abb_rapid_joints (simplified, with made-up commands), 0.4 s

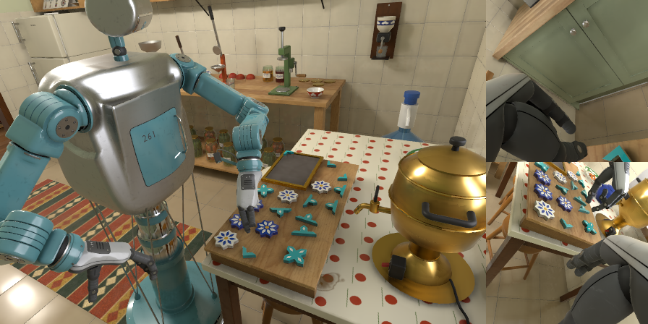R joints -16 43 34 126 82 -91 -45, 307 -369 196, 0 0 -100, 57 82 0, 96, tips 15 -12 123, 21 106 124, 4 106 125. L joints 66 8 -72 88 54 -64 10, 466 -98 187, 0 0 -100, -45 89 0, 6, tips 16 -32 124, 15 -62 126, 7 -43 74. Torso joints 340. Base. Camera 750 -607 694, -42 77 -48, 89 45 -8
T_ROB_R: MoveAbsJ [-15.6,42.5,34.0,125.6,81.9,-90.8,-44.7], v10, fine, tool0;
T_ROB_R: g_MoveTo 96.0;
T_ROB_R: Set_thumb [15.1,-12.1,123.1];
T_ROB_R: Set_index [21.2,105.7,124.2];
T_ROB_R: Set_middle [4.1,106.3,125.3];
T_ROB_L: MoveAbsJ [65.9,8.4,-72.1,87.9,53.5,-63.7,9.9], v10, fine, tool0;
T_ROB_L: g_MoveTo 5.5;
T_ROB_L: Set_thumb [15.5,-32.1,124.5];
T_ROB_L: Set_index [15.2,-62.2,125.7];
T_ROB_L: Set_middle [6.5,-43.1,73.7];
Set_torso [340.0];
Set_base [0.0,0.0,0.0];

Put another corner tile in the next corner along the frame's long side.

T_ROB_R: MoveAbsJ [-15.6,42.6,34.0,125.5,81.8,-90.7,-44.7], v10, fine, tool0;
T_ROB_R: Set_thumb [15.0,-12.0,123.1];
T_ROB_R: Set_index [21.2,105.6,124.3];
T_ROB_L: MoveAbsJ [64.1,8.3,-73.0,86.3,52.3,-61.5,8.9], v40, fine, tool0;
T_ROB_L: g_MoveTo 9.5;
T_ROB_L: Set_thumb [15.5,-29.1,124.5];
T_ROB_L: Set_index [15.2,-64.2,125.7];
T_ROB_L: Set_middle [6.5,-43.2,73.3];
Set_base [0.1,0.0,0.0];
